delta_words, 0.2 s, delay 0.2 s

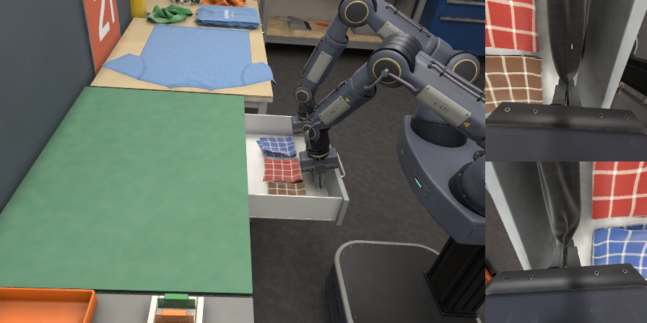R 303 784 1126, 24 97 -1, -97 24 1, 4. L 306 784 919, 24 97 0, 97 -24 -1, 3. Base. Camera 1443, 5 61 79, 100 -7 0

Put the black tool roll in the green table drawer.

R left 1 down 11 tipaway 0 close 1 L left 1 down 10 tipaway 0 close 3 B500500500
